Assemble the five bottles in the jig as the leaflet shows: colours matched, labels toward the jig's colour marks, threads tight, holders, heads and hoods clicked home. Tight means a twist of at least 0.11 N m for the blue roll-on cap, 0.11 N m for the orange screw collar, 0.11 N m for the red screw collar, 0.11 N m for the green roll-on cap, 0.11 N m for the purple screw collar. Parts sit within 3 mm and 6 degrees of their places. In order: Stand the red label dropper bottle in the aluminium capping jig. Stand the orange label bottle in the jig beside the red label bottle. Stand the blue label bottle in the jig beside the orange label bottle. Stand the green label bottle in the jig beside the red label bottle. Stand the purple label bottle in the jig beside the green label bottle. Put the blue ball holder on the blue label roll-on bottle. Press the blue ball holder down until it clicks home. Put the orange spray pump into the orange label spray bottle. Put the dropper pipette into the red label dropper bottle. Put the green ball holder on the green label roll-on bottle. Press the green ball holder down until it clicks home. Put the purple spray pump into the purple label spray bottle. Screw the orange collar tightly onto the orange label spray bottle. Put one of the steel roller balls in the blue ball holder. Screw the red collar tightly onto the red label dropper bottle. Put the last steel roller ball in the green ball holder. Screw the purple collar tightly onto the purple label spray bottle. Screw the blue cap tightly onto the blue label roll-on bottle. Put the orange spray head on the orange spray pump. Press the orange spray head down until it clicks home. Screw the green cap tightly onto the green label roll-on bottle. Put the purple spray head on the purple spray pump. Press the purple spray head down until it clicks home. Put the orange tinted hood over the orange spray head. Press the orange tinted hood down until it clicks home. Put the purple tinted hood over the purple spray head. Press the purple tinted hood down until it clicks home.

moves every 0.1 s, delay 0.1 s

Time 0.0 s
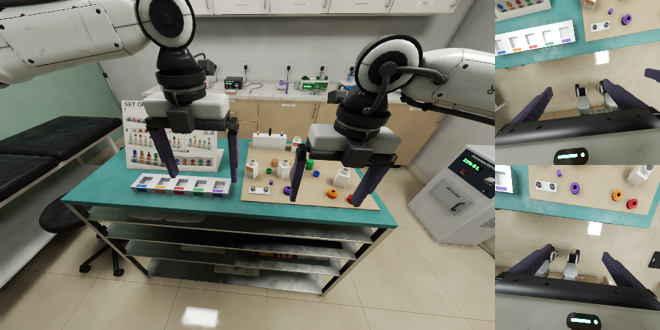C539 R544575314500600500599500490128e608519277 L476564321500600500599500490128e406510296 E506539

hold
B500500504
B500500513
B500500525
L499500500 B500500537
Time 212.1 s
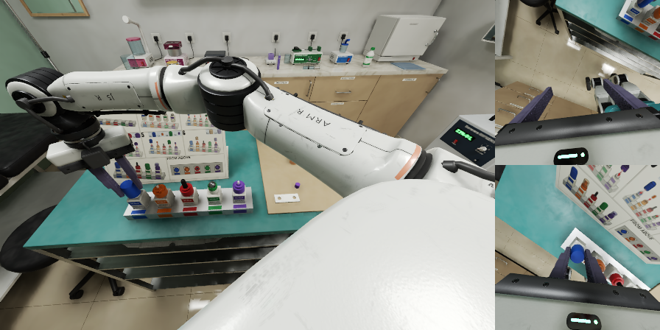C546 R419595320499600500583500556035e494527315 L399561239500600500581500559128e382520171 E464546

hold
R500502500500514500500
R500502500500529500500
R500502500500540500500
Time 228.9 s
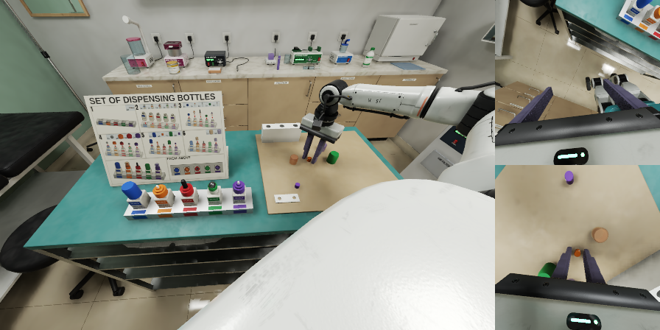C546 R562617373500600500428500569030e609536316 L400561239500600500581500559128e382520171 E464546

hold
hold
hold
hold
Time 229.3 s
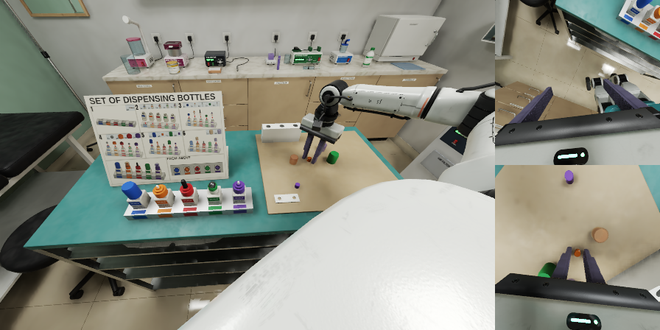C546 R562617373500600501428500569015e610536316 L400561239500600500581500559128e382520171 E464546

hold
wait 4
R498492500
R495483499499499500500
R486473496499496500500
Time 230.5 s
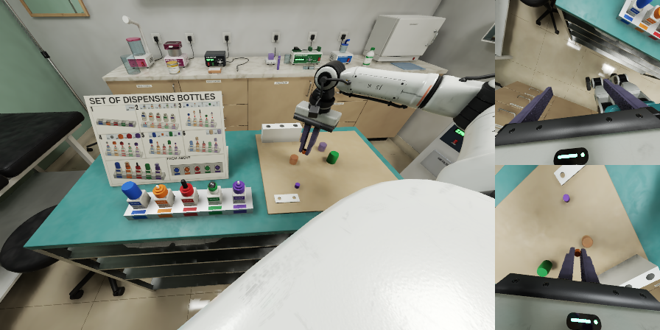C546 R546602369500600501418500557015e605531321 L400561239500600500581500559128e382520171 E464546

R451491486499486500500
R451491485499486501500
R451491484500486501500
R451491484500486501500
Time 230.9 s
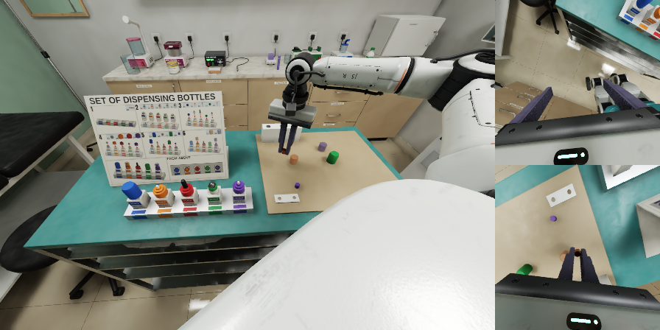C546 R528598363500600500409500540015e592526329 L400561239500600500581500559128e382520171 E464546

R451491484500486501500e464485516
R451491484500486501500e462484514
R451490483500486500500
R452490482500487500500
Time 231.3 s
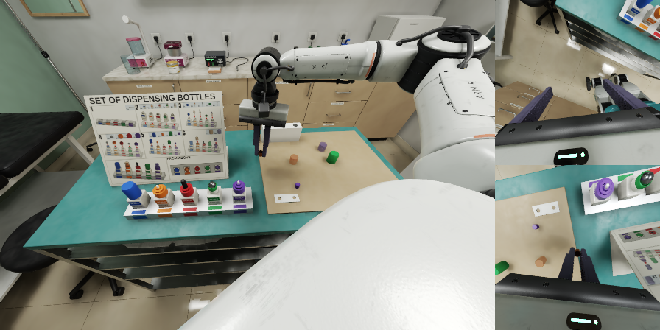C546 R503594354501600500401500517015e575519336 L400561239500600500581500559128e382520171 E464546

R452491482500487501500
R453491482500486501500
R453491481500486501500
R453492480500486501500
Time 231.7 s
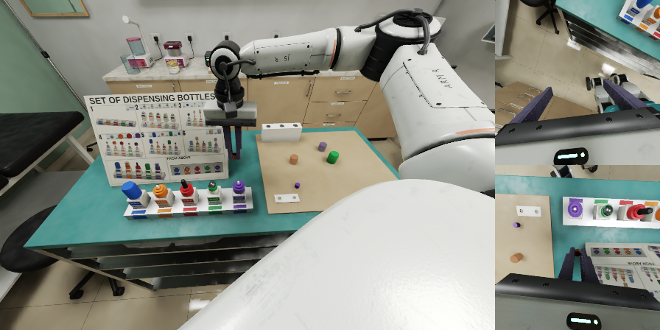C546 R482589346500600500400500496015e556516338 L400561239500600500581500559128e382520171 E464546

R453492479500486500500e455492497
R453493478500486500500e455493494
R453493477500486501500e456496492
R455494475500485501500
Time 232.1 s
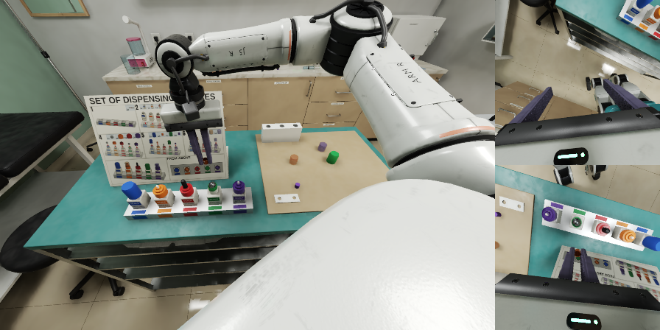C546 R464587337501600500403501477015e536513336 L400561239500600500581500559128e382520171 E464546

R456494474500485501500
R457495474500486501500
R461495475500488501500
R472496480500491500500
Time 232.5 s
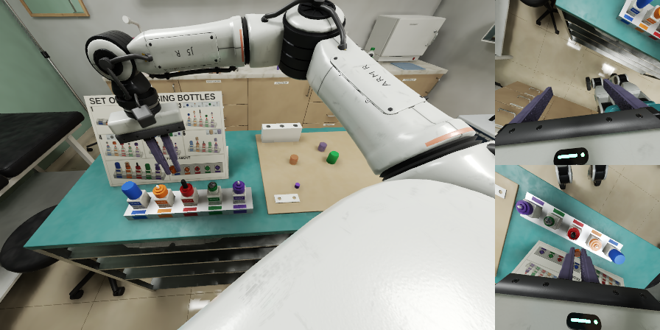C546 R442584324500600500411500454015e517514329 L400561239500600500581500559128e382520171 E464546

R483497486500494500500
R491499493500497501500
hold
hold
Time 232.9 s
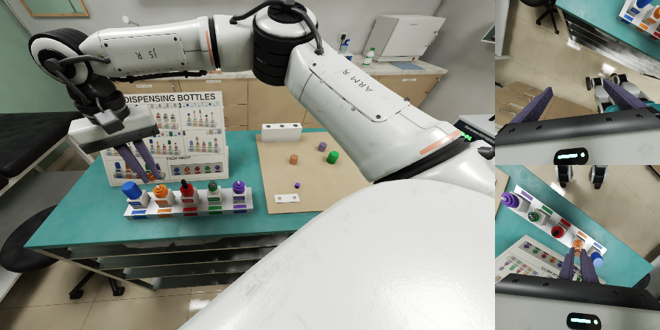C546 R438583321500600500414500449015e513514327 L400561239500600500581500559128e382520171 E464546

hold
hold
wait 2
R500506501
R500512501
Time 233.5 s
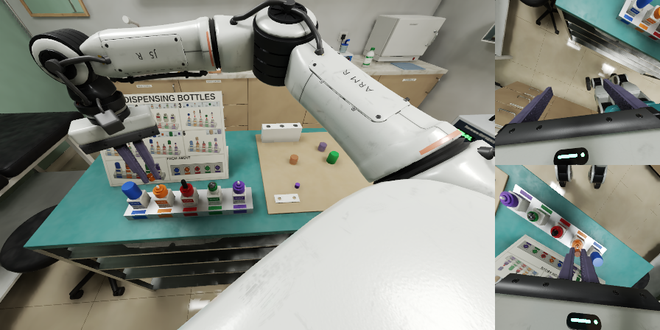C546 R438584321500600500414500449015e513514327 L400561239500600500581500559128e382520171 E464546

R500517501
R500518500
R500516500
R500511500
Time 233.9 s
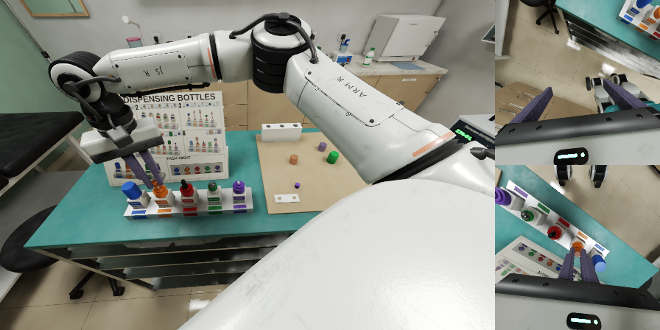C546 R437591321500600500414500449015e512518328 L399561239500600500581500559128e382520171 E464546

R501507500
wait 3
R501507501
R500508501
hold
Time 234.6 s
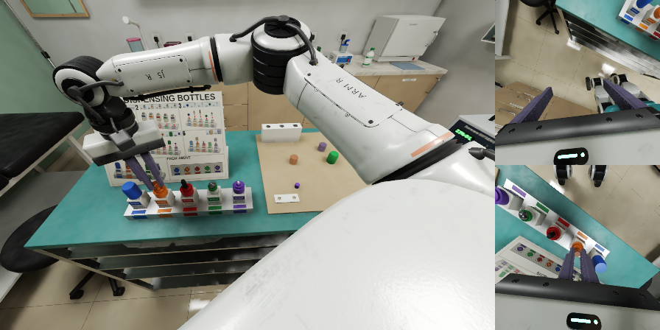C546 R437591321499600500414500449015e512518328 L399561239500600500581500559128e382520171 E464546

R501508500
hold
hold
R500504501
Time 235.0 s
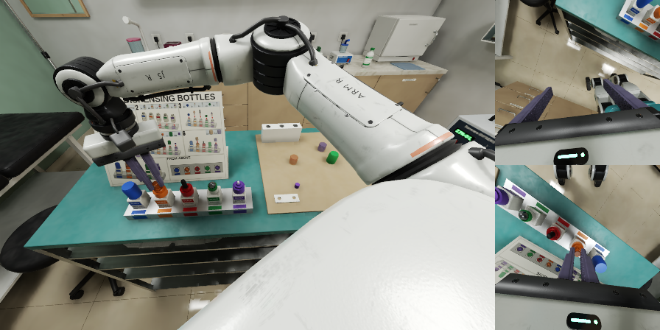C546 R437592321499600500414500449015e512518328 L399561239500600500581500559128e382520171 E464546

R500501501
R500497500
R500494500
hold
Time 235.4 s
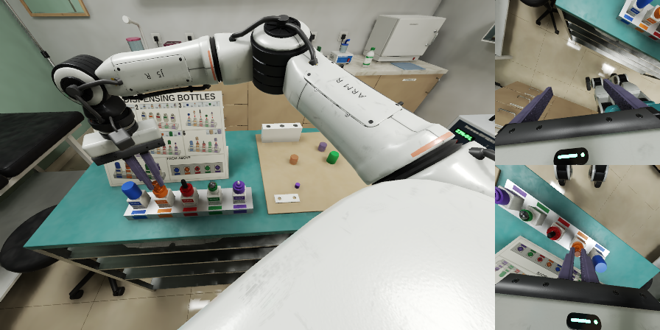C546 R438590321500600500414500449015e512517328 L400561239500600500581500559128e382520171 E464546

hold
hold
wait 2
R500503500
R500506500
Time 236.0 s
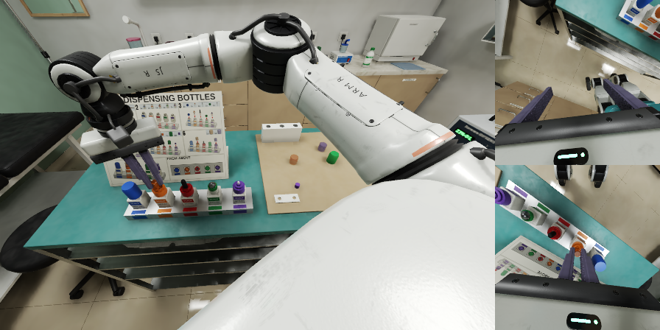C546 R437591321500600500414500449015e512517328 L400561239500600500581500559128e382520171 E464546

R501508500
R501508500
hold
hold
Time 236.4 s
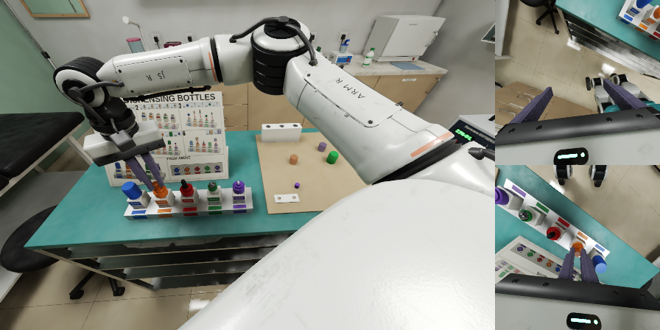C546 R437592321499600500414500449015e512518328 L399561239500600500581500559128e382520171 E464546

hold
R500504500
R501500500500500499513
hold
R500500500
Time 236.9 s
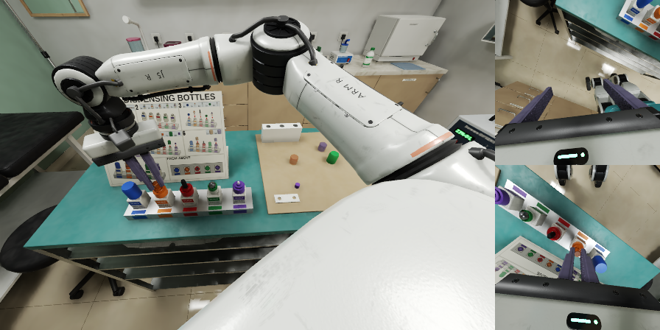C546 R438591321500600500414500449015e512518328 L400561239500600500581500559128e382520171 E464546

hold
hold
hold
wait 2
R500495500
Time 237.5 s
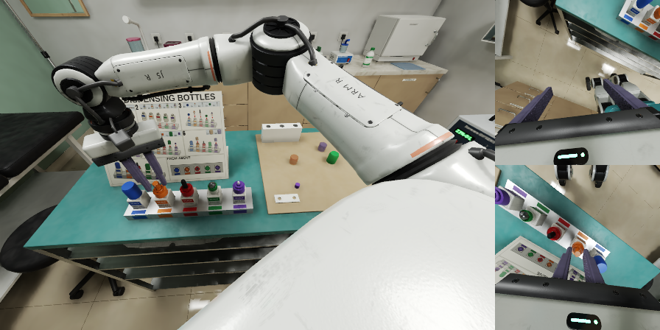C546 R438592321500600500414500449028e512518328 L400561239500600500581500559128e382520171 E464546

R500491500499500501500
R500489500
R500490500
R499493500
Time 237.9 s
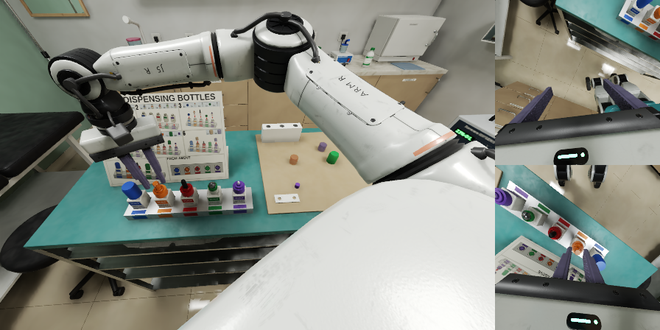C546 R438588321499600500414499449028e513516328 L400561239500600500581500559128e382520171 E464546

hold
hold
R500501500500500500472
hold
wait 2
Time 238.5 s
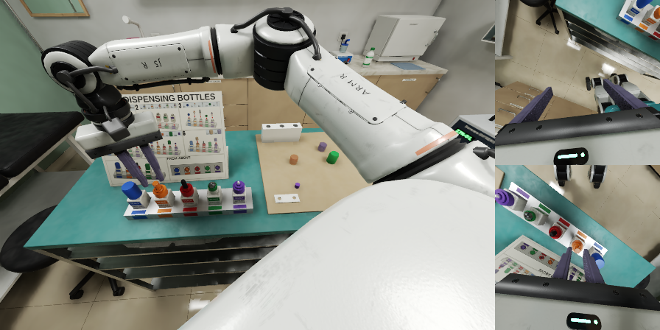C546 R437587321499600500414499449028e513516328 L400561239500600500581500559128e382520171 E464546

hold
hold
hold
R500503500
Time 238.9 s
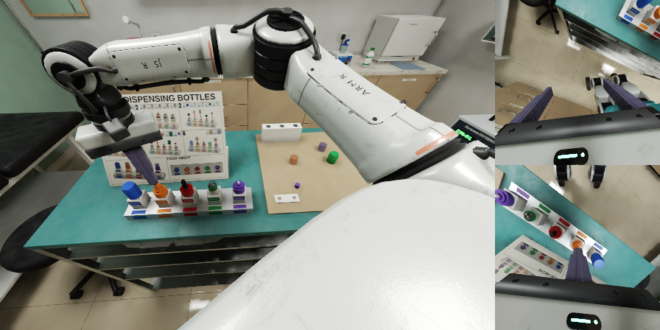C546 R437587321499600500414499449000e513516328 L400561239500600500581500559128e382520171 E464546

R500507500
R500512500
R500514500
R501518500
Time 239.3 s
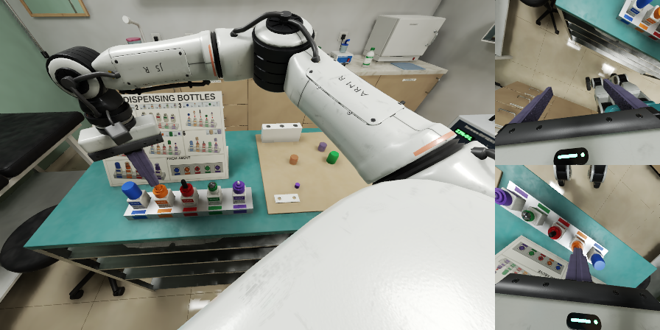C546 R437589321499600500414499449000e512517328 L399561239500600500581500559128e382520171 E464546

R501521501
hold
R501517500
hold
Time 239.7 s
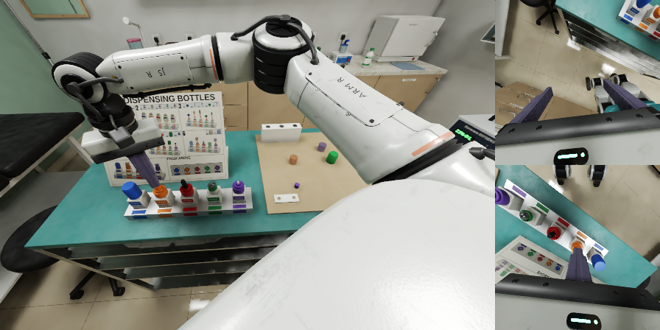C546 R437590321498600500414499450000e512518329 L399561239500600500581500559128e381520172 E464546

hold
R501513500
R501509500
R500504500
R501500501500499499500
R507496503500497499500
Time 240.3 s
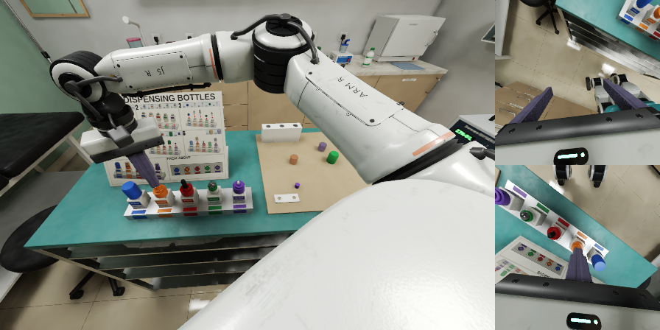C546 R437590321499600500414499449000e513517328 L400561239500600500581500559128e382520171 E464546

R515492507500494500540
R527489513500490501540
R539488519500485500540e539491515
R545491522500483500540e545493515
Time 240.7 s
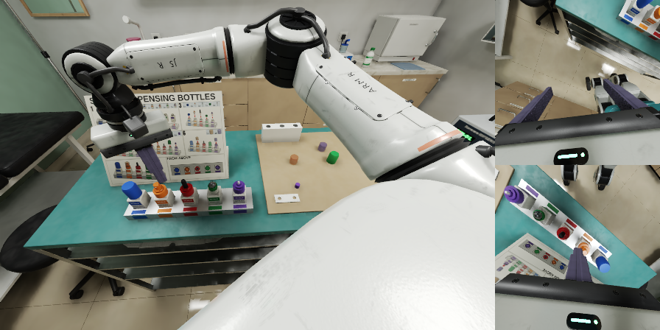C546 R449585326499600500423500436004e524514333 L400561239500600500581500559128e382520171 E464546

R547495522499482500540
R548501522499482499524
R548505522500482499500
R548508521500481499500
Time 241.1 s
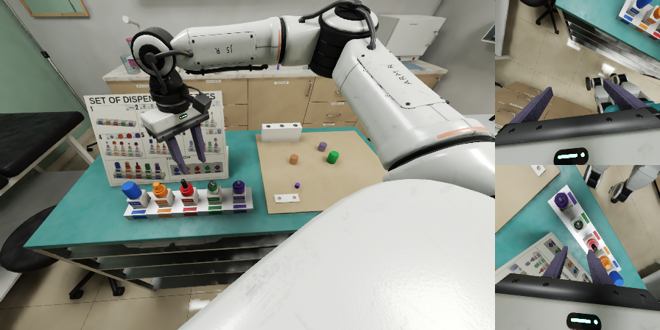C546 R470585336499600500443499418050e546516338 L400561239500600500581500559128e382520171 E464546

R548508520500481499500
R549508520500482499500
R549509521500482499500e545509496
R549509520500482500500e543509493
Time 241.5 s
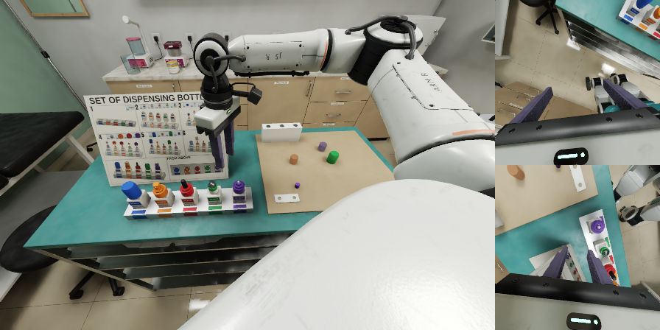C546 R489588344499600500465499406050e567520338 L400561239500600500581500559128e382520171 E464546

R548508519500482500500e543510490
R549508519500481499500
R549508519500481499500
R549509518500482499500
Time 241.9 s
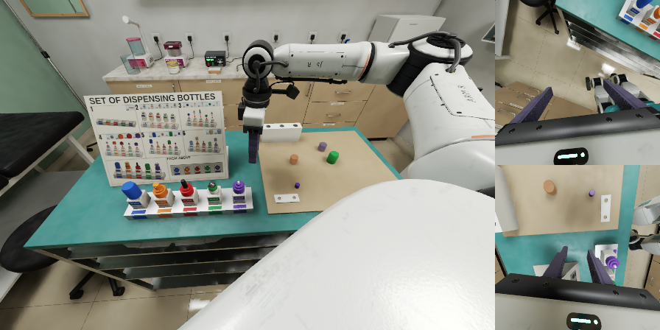C546 R513592354499600499497499400050e586526333 L400561239500600500581500559128e382520171 E464546

R549509517500482499500
R549508517501481500500
R549508517501481500500
R549508516500481499500
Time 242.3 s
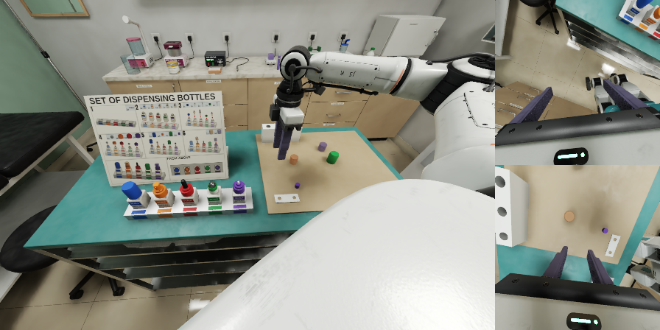C546 R532596361499600500521500402050e601532324 L400561239500600500581500559128e382520171 E464546

R549508515500481499500
R549508514500482500500
R550508513500482500500
R550508512501481499500
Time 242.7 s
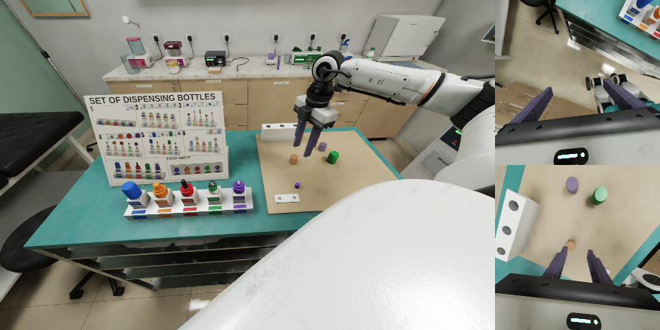C546 R554599367499600499547500412050e611536315 L400561239500600500581500559128e382520171 E464546

R550509510501481499500
R549508509500482499500
R545507507500483500500
R534506505500487500500e507506488
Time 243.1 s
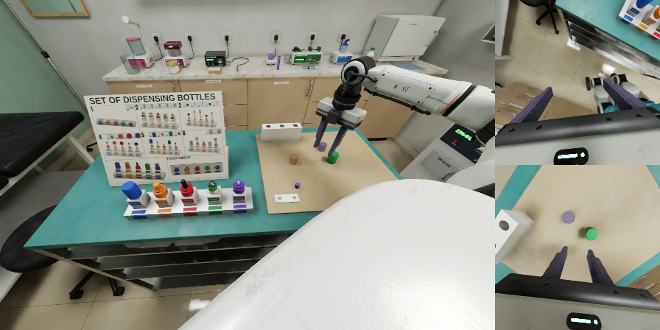C546 R578603372499600499572500431050e616538307 L400561239500600500581500559128e382520171 E464546

R522504503500492499500e503505494
R511502501500496499500e501502497
Re500501499
R500500500
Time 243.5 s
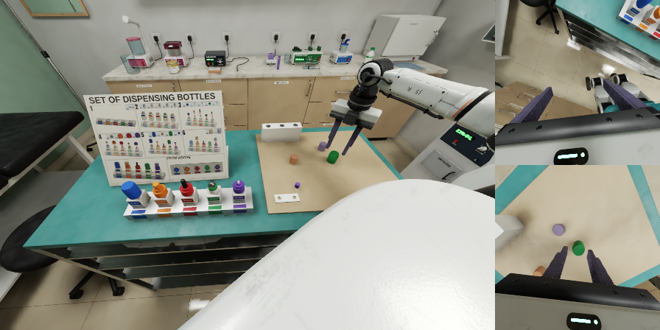C546 R585604373499600499577500436050e618540305 L400561239500600500581500559128e382520171 E464546

hold
hold
hold
hold
R500505499501500499500
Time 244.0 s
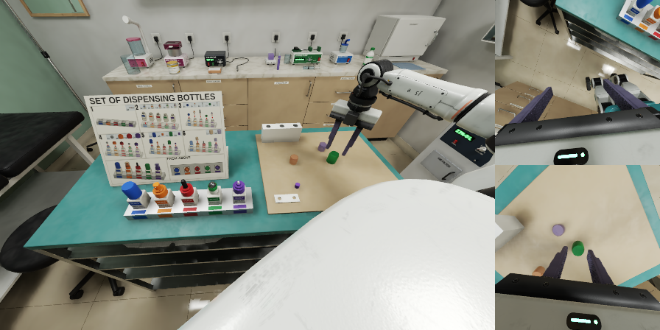C546 R584605373500600500577500436050e618540306 L400561239500600500581500559128e382520171 E464546

R500511498
R501517499
R501520500
R500518500
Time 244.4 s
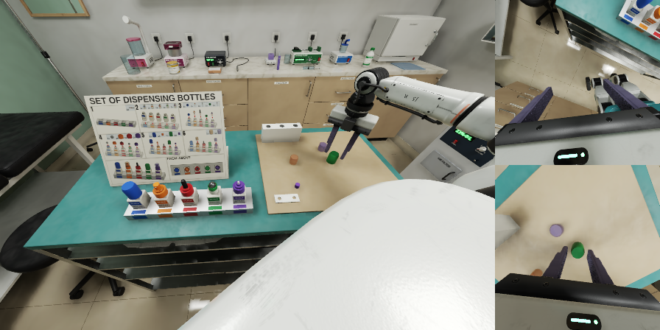C546 R585612372500600500577500436050e618540305 L400561239500600500581500559128e382520171 E464546

R500512500
R500506500
hold
hold
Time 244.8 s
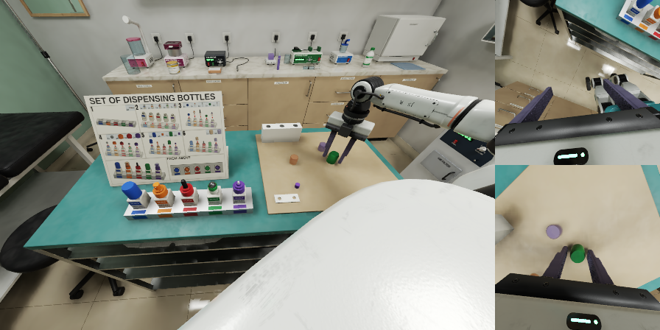C546 R585615373500600500577500436050e618540305 L400561239500600500581500559128e382520171 E464546

R500499500500500500480
hold
R500500500
hold
hold
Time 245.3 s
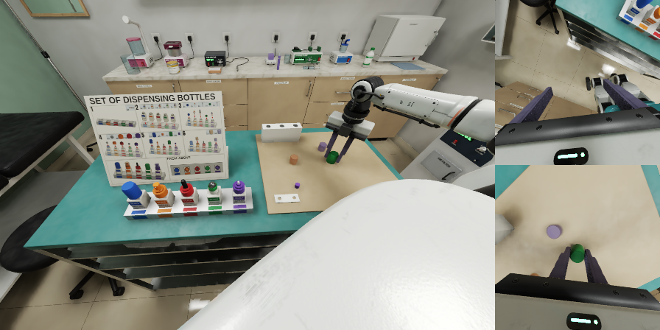C546 R585614373500600500577500436035e618540305 L400561239500600500581500559128e382520171 E464546

hold
R500500500500500500494
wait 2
R498492499500499500500
R494485497500497500500
R481482491500491500500
R469482486500486500500
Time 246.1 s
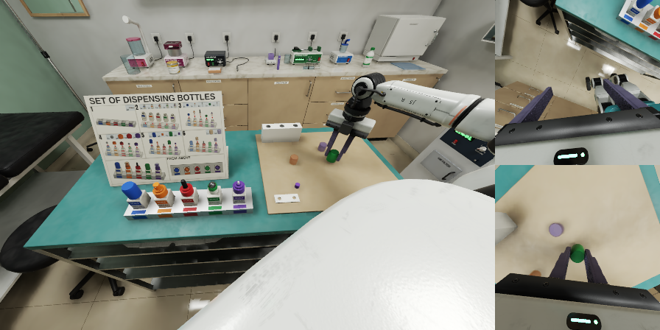C546 R582610371500600500579500439035e618540305 L400561239500600500581500559128e382520171 E464546

R462484483500483500500
R460487482499482500500
R460488482499482500500
R460488482499482501500
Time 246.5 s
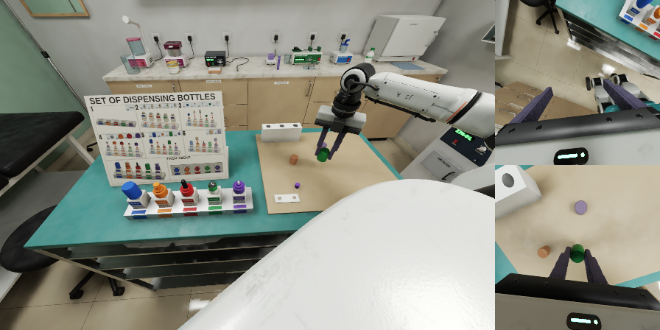C546 R566603364501600501592500462035e616538309 L400561239500600500581500559128e382520171 E464546

R459488482500481501500
R459489482500481500500
R460488482499482500500
R460488482499482500500
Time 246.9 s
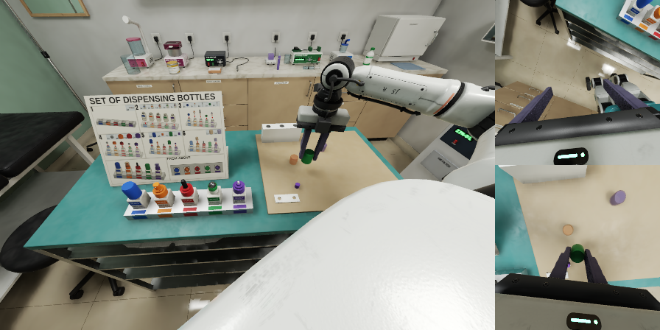C546 R546597355501600501600499493035e610535316 L400561239500600500581500559128e382520171 E464546

R460488482500482501500e480488520 Le500501500
R460488482500482501500
R460487483499482501500
R460489482499482500500
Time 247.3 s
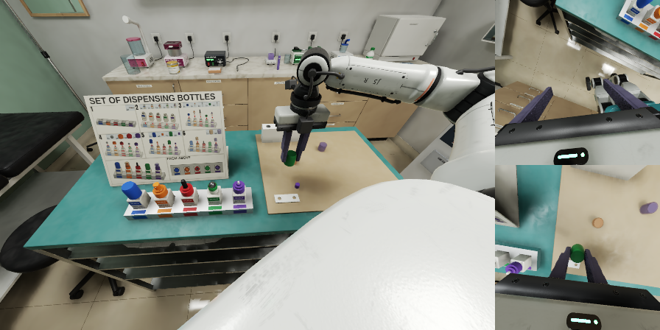C546 R528592347500600501598500521035e600530325 L400561239500600500581500559128e382520171 E464546

R460489483500482500500
R460489482500482500500
R460489482500482501500e467484515
R460490483499482501500
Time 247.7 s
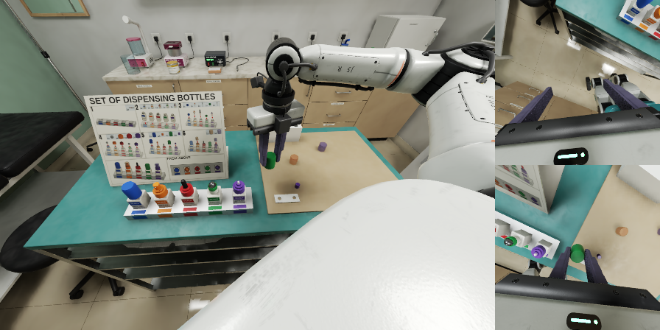C546 R510587339501600501588499547035e585524333 L400561239500600500581500559128e382520171 E464546

R460491483499481500500
R459492482500481500500
R459494482500482501500
R460497482500482501500e460490505
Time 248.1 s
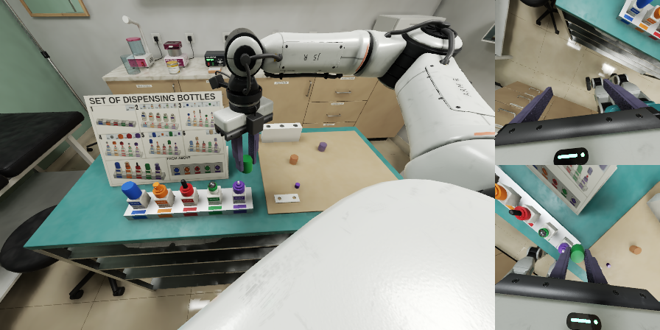C546 R494584332501600501573499568035e567519338 L400561239500600500581500559128e382520171 E464546

R462498482500482501500
R464498484500484501500
R472499488500488500500
R482500493500492500500
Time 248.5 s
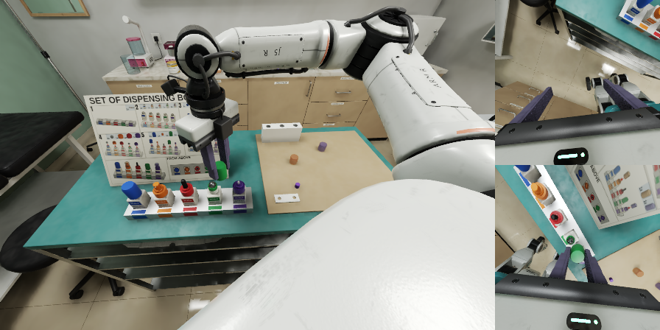C546 R478583324501600500554499584035e550516339 L400561239500600500581500559128e382520171 E464546

R492500497500496501500
hold
hold
hold
